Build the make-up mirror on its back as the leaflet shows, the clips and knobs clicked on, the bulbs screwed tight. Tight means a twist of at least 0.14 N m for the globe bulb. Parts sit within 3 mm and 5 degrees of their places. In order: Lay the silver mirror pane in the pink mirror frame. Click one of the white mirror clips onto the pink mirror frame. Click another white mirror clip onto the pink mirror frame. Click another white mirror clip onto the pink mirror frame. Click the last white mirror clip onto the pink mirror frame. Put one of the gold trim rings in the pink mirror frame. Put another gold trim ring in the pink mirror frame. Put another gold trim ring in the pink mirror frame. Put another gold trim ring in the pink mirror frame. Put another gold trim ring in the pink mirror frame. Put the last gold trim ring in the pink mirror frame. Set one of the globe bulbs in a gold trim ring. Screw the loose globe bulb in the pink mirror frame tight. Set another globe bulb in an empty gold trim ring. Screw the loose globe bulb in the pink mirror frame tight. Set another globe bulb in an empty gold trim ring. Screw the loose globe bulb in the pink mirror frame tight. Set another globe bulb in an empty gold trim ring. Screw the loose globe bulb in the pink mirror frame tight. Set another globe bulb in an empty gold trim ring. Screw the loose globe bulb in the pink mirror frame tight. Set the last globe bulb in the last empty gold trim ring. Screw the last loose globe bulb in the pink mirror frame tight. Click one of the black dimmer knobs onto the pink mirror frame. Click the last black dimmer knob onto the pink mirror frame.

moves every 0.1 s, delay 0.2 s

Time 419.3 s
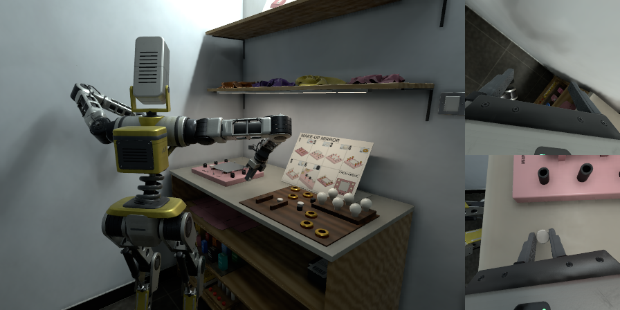C513 R518608588460585533564500577026e545533504 L356583620469594516546500589110e318498578

R490492554500509500500
R490492555501509500500e498515545
R490492554501510499500e494512547
R490492554501510499500
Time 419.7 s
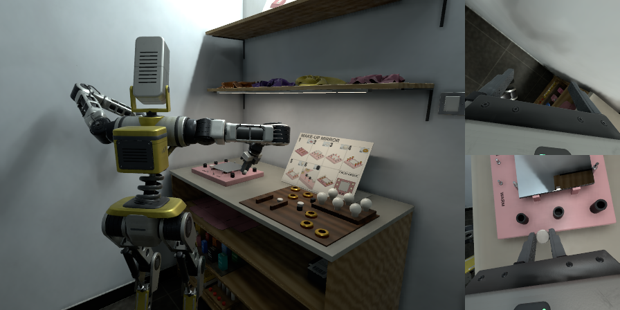C513 R513605612465586538574501568026e547543522 L356583620469594516546500589110e318498578

R489494554500509500500
R490495554500509500500
R490494554501510500500
R490495554501510500500
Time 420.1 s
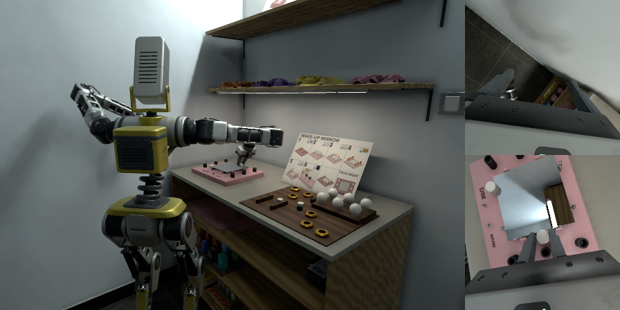C513 R508602636470585543582500557026e542548543 L356583620469594516546500589110e318498578

R490497554500509499500
R491500553500509499500
R491503549501509500500
R494507537501507500500
